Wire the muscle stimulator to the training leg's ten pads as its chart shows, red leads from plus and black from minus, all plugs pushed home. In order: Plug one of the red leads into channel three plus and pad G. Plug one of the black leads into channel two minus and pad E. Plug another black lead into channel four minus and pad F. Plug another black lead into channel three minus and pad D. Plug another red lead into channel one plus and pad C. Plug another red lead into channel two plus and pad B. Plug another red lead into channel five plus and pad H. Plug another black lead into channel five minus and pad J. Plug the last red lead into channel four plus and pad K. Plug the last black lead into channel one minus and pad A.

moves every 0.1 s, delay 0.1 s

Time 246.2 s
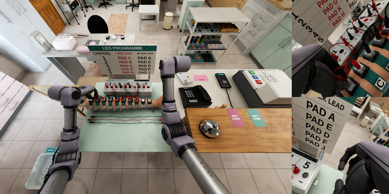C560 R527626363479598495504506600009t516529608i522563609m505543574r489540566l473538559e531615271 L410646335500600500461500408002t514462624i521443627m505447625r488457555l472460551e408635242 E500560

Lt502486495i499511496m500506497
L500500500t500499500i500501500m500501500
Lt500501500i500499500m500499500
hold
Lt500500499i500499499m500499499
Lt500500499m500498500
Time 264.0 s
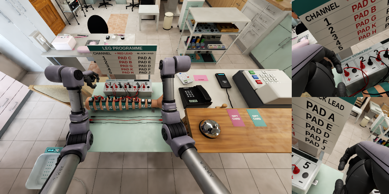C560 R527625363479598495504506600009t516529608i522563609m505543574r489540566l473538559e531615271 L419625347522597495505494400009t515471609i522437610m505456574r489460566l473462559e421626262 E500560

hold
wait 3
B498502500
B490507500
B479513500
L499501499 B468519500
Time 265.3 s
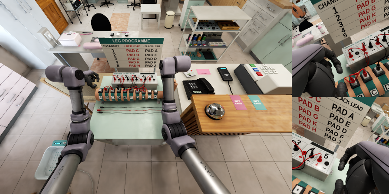C560 R525627360479598495504506600009t516529608i522563609m505543574r489540566l473538559e530616268 L418626344521598495505494400009t515471609i522437610m505456574r489460566l473462559e421627260 E500560

B447532500
B451530500
B456527500
B464521500
B473516500
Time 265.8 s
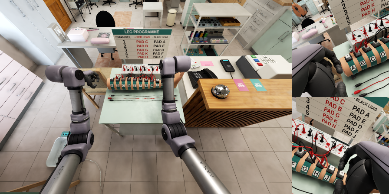C560 R529630365479598495504506600009t516529608i522563609m505543574r489540566l473538559e533620273 L421630349521598495505494400009t515471609i522437610m505456574r489460566l473462559e424630265 E500560

B485509500
hold
hold
hold
hold
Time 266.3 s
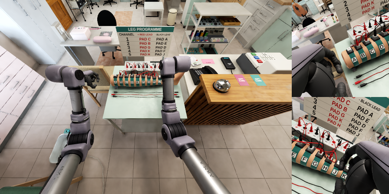C560 R528626363479598495505506600009t516529608i522563609m505543574r489540566l473538559e532616270 L421626348521598495504494400009t515471609i522437610m505456574r489460566l473462559e423627263 E500560

hold
R508507498500501497500 L503507501500499503500
R517514496501503494500t500501500i500499500 L507514503501497506500
R527522493501504491500t501505498i500496498m500500498r500500498l500500499 L511523504501496509500
R531526492501505489500t500501500i500499500m500501500r500500501l500499500 L512526505501495511500
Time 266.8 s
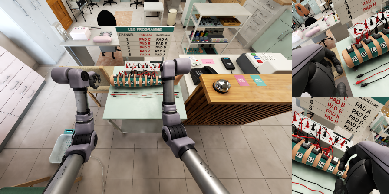C560 R532629362483598496507506600009t516530608i522563609m505543574r489540566l473538559e532618269 L422629348517598496506494400009t515471609i522437610m505456574r489460566l473462559e427628263 E500560

R536531491501506487500t500504499i500497499m500500499r500500499l500500499 L514531506501495513500
R539533490502506486500t499498501i500501501m500500501r500500501l500500501 L515534506502494514500
R539534491502506486500i500501501 L515535507502494515500
R538535491502506485500 L514536507502494515500
R537537493502506484500 L513538508502494516500
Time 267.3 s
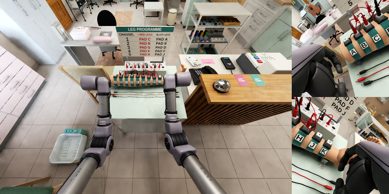C560 R554647357508600499519499598007t515531608i522562609m505543574r489540566l473538560e537629261 L428647352492600499518500402009t515471609i522437610m505456574r489460566l473462559e446634259 E500560

R533539494502505483500 L511539507502495517500
R528540497501504482500 L508541507502496519500
R521540499501502482500 L504541506502498519500
R512536502501501484500 L500537506501499517500
R506530503501500486500 L497530504501500514500
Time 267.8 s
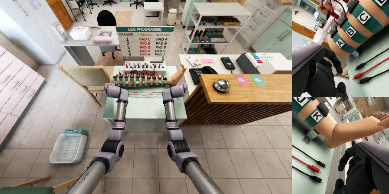C560 R570667355538593500524491597007t515530608i522562609m505543574r489540566l473538560e540637253 L431667356462593500523509403009t515471609i522437610m505456574r489460566l473462559e459637253 E500560

R502521504501500490500 L497521504501501510500
R501514502500500493500 L498515502500501507500
R501507501 L499507501
L499503501
hold
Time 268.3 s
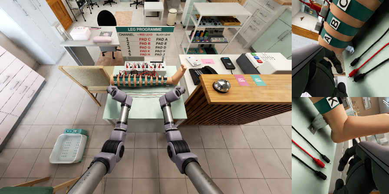C560 R571675356550587499523487597007t515530608i522562609m505543574r489540566l473538560e541637252 L430675357450586500521513403009t515471609i522437610m505456574r489460566l473462559e459637253 E500560

hold
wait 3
R501500501 L501500500
hold
hold
hold
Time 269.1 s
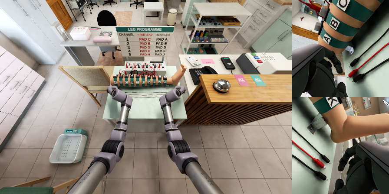C560 R572675356550587500523487597007t515530608i522562609m505543574r489540566l473538560e541637252 L430675357450587500521513403009t515471609i522437610m505456574r489460566l473462559e459637253 E500560

R500500499501499500500 L500500498
R499500499501498500500 L501499496501501500500
L501500496
L500500499500501500500
R500500501
hold
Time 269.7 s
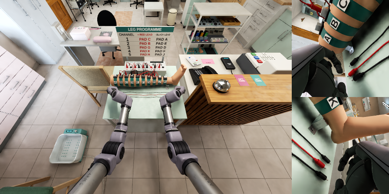C560 R571675356550587501521486597007t515530608i522562609m505543574r489540566l473538560e541638251 L430675356450587502520513403009t515471609i522437610m505456574r489460566l473462559e460638251 E500560

R500500500500500499500 L500501499
R500502500500500497500 L500503500500499503500
R500505501500500494500 L501505501500498507500
R500507501500500490500 L502507502499497510500
R499508502500500487500 L502509502499497512500
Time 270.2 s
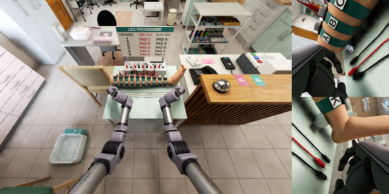C560 R572676356554584501520486597007t515530608i522562609m505543574r489540566l473538560e541637252 L430676356446584501520514403009t515471609i522437610m505456574r489460566l473462559e460638252 E500560

R498510502500500486500 L501510503500496514500
R498511502500500486500 L502511503500496515500
R499511501500500486500 L502510503500497514500
R499509501500500488500 L501509502499497512500
R500507502501500491500 L500508502499498509500
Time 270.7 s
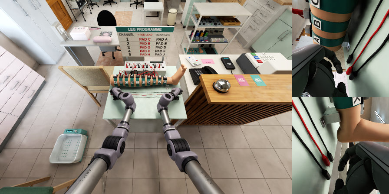C560 R572681357573568500517482597007t515530608i522562609m505543574r489540566l473538560e540635254 L430681357427568496523519404009t515471609i522437610m505456574r489460566l473462559e461633258 E500560

R500506502501500493500 L501506502500498507500
R500508499500500496500 L501508499
R500511498 L500509499500500501500
R501510496 L499509497
R501506496 L500506496
